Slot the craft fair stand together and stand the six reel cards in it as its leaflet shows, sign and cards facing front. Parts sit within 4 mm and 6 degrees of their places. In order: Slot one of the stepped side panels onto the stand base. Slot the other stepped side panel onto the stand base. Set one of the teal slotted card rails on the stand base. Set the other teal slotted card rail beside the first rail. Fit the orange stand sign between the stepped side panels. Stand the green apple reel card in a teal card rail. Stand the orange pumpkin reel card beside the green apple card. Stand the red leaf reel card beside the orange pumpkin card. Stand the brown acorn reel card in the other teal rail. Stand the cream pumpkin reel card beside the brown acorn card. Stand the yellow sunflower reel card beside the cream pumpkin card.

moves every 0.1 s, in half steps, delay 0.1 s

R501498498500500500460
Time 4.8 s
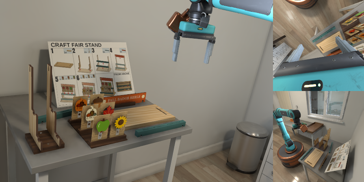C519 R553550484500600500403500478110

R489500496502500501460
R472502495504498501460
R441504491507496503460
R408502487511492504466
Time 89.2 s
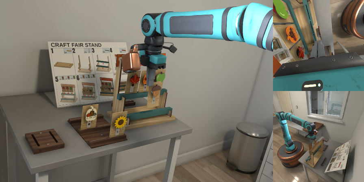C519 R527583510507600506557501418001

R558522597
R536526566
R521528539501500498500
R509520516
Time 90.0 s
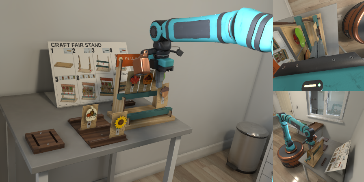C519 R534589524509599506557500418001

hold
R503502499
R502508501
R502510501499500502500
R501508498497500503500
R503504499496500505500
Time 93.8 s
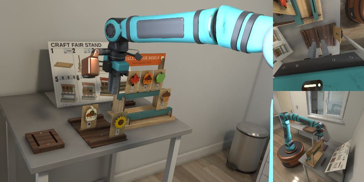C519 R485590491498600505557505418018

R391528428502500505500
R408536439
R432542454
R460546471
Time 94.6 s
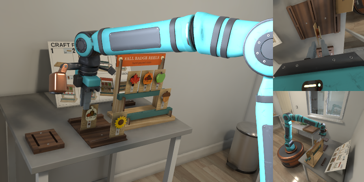C519 R465602478496600506557507418018

hold
hold
R503498499500500500482
hold
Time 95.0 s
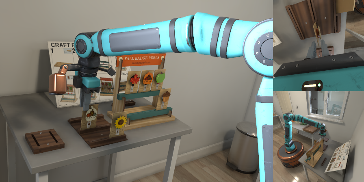C519 R465603478496600506557507418017

hold
hold
R503490499
R503474497
R511454500
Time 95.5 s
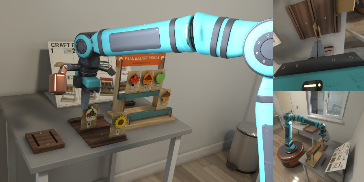C519 R465602478496600506557507418001

R524440505
R546434519501500498500
R574436536501500496500
R598444552500500494500
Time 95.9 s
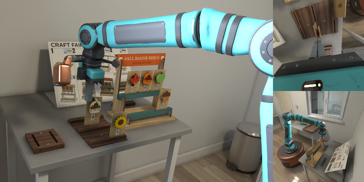C519 R470593480497600506557507418001

R613454562501500492500
R618466571499500491500
R621474574499500491500
R621478579502502490500
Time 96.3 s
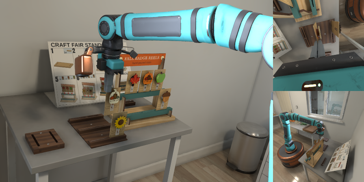C519 R486587489500600506557505418001

R622484581502502490500
R622488583502502490500
R620492583499500491500
R611498577501500492500
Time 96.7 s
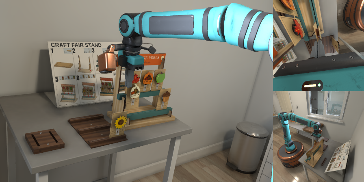C519 R504585503505600506557502418001

R594506566501500492500
R571516548
R545524529
R525526514
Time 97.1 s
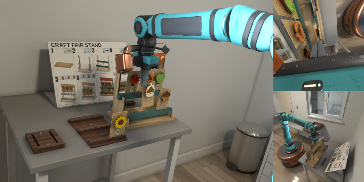C519 R519586513508599506557500418001

hold
hold
hold
hold
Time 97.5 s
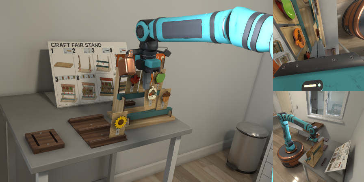C519 R520589514509599506557500418001

hold
R502500501
R502504501
R500508500
R500508500499500502500
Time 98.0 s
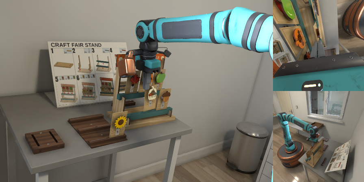C519 R520590514509599506557500418001

R501506498499500504500
R504504500495500507500
R507502503494500509500
R509504504494500510500
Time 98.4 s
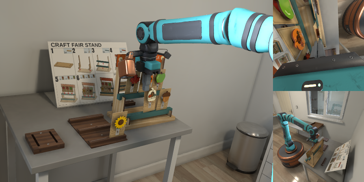C519 R520591514507600505557500418001

R509504506494500509500
R509504504494500509500
R507504503495500507500
R507506503
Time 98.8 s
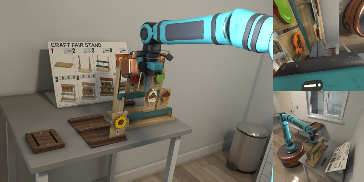C519 R521593515502600501557500418001

R504506501499500504500
hold
hold
hold
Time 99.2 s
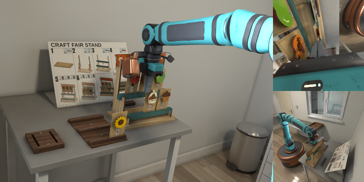C519 R522594516500600500556500417001

R503498499500500500517
hold
hold
hold
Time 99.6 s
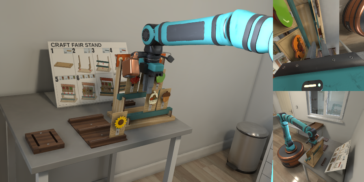C519 R522594516501600500556500417018

R501490498
R501476498
R496464490
R487458473
R473464448502500501500
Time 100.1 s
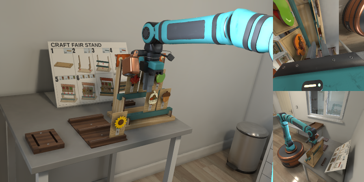C519 R522591515500600500556500417018

R457476420
R442488397503500503500
R433502383505500504500
R425512380505500504500
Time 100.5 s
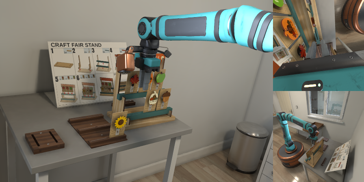C519 R516587505500600501556501417018

R424518379505500504500
R423524381505498504500
R425530381
R431538393502498505500
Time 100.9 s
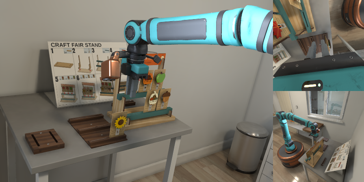C519 R502590484498600505557505418018

R444546413502500505500
R462550439
R480550464
R491542484
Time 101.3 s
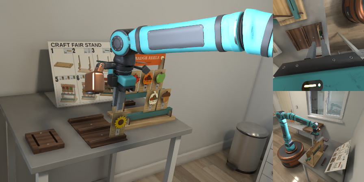C519 R494597471497600506557507418018

hold
hold
hold
hold
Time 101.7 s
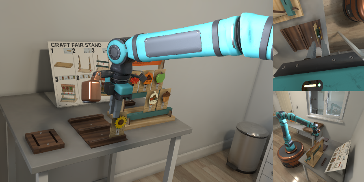C519 R492602470496600506557507418018

R501498498500500500482
hold
hold
hold
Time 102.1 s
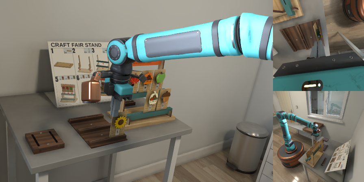C519 R492603469496600506557507418001

R503496499
R503484497
R503468497
R509452506
R514442519501500498500
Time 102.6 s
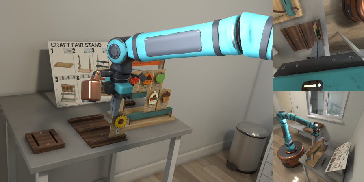C519 R492600469496600506557507418001

R524438546500500494500
R535440574501500492500
R542450599500500489500
R545460613501502487500
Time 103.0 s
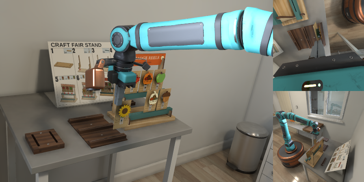C519 R495592475499600506557506418001

R547472618501502487500
R547480618501500487500
R543490601502500490500
R535498579501500492500
